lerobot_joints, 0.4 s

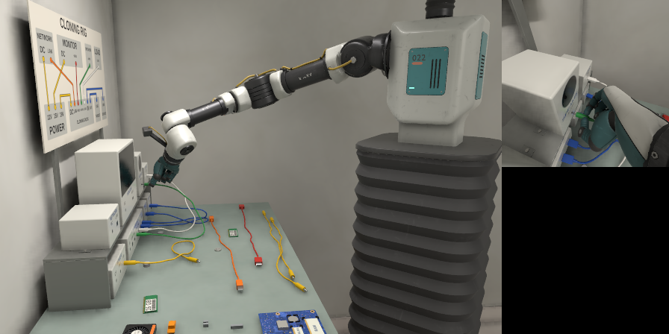R joints -11 74 64 -149 69 -41, 270 -769 139, 34 -37 -86, -74 -67 0, 0, tips 18 37 106, 19 56 108, 7 45 63, -10 43 56, -22 42 50. Torso joints 444. Base. Camera 1094 224 470, -79 -57 -21, -58 81 0
{"j1.pos": -11.2, "j2.pos": 74.1, "j3.pos": 63.8, "j4.pos": -148.6, "j5.pos": 69.2, "j6.pos": -41.3, "grip.pos": 0, "thumb_x.pos": 17.6, "thumb_y.pos": 36.5, "thumb_z.pos": 106.3, "index_x.pos": 18.6, "index_y.pos": 55.8, "index_z.pos": 108.1, "middle_x.pos": 6.5, "middle_y.pos": 45.4, "middle_z.pos": 62.9, "ring_x.pos": -10.1, "ring_y.pos": 42.6, "ring_z.pos": 55.8, "little_x.pos": -22.2, "little_y.pos": 41.6, "little_z.pos": 50.4, "t1.pos": 443.9, "forward.pos": 0.0, "left.pos": 0.0, "turn_left.pos": 0.0}

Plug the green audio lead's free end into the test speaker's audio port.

{"j1.pos": -13.6, "j2.pos": 75.0, "j3.pos": 65.8, "j4.pos": -150.3, "j5.pos": 67.6, "j6.pos": -35.8, "grip.pos": 0, "thumb_x.pos": 19.5, "thumb_y.pos": 47.0, "thumb_z.pos": 100.9, "index_x.pos": 20.8, "index_y.pos": 45.4, "index_z.pos": 101.7, "middle_x.pos": 6.5, "middle_y.pos": 45.5, "middle_z.pos": 62.9, "ring_x.pos": -10.6, "ring_y.pos": 42.1, "ring_z.pos": 56.4, "little_x.pos": -21.9, "little_y.pos": 41.6, "little_z.pos": 50.3, "t1.pos": 443.9, "forward.pos": 0.0, "left.pos": 0.0, "turn_left.pos": 0.0}
